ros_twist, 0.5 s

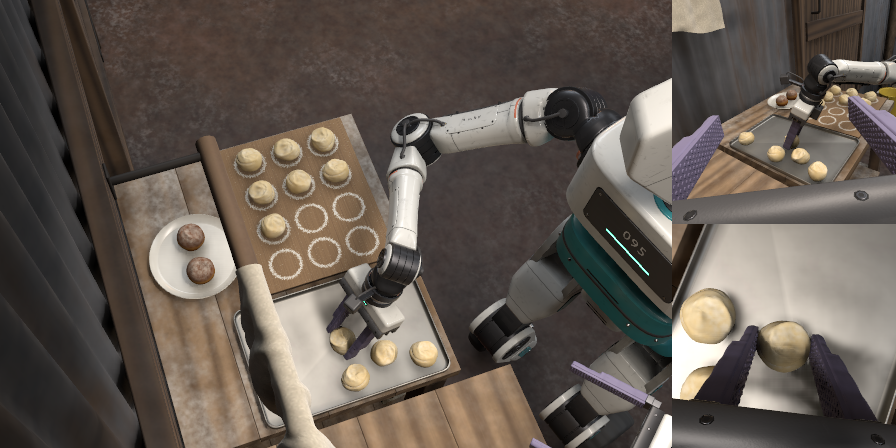R 537 -228 25, 40 -2 -92, -6 -100 0, 52. L 396 124 315, 38 -92 -13, -92 -39 6, 128. Base. Camera 918 190 1639, -28 -35 -89, -81 58 3

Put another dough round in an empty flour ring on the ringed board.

right_twist: {linear: {x: 0.000, y: 0.000, z: -0.007}, angular: {x: 0.00, y: 0.00, z: 0.00}}
right_gripper: {position: 0.044}
left_twist: {linear: {x: 0.000, y: 0.000, z: 0.000}, angular: {x: 0.00, y: 0.00, z: 0.00}}
left_gripper: {position: 0.128}
cmd_vel: {linear: {x: 0.000, y: 0.000}, angular: {z: 0.000}}
